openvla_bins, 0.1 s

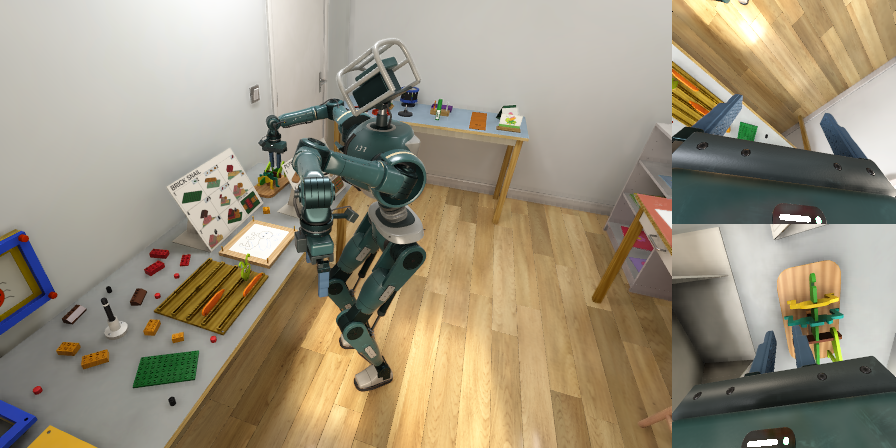R -296 -290 1873, -2 86 51, -94 -19 28, 24. L -44 112 865, -3 84 55, 27 53 -80, 110. Base. Camera 932, 3 -84 -55

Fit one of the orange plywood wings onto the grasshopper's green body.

126 134 109 125 127 129 55 128 128 128 128 128 128 255 128 128 128
